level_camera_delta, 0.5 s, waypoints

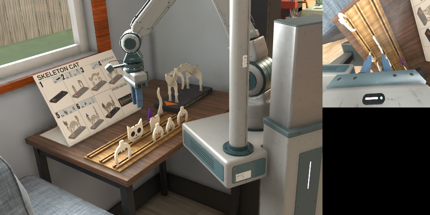R -119 502 1251, 0 100 0, -44 1 90, 28. Base. Camera 1430, -3 39 92, 100 7 0

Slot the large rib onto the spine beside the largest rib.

R449543360499452500500 B500500500
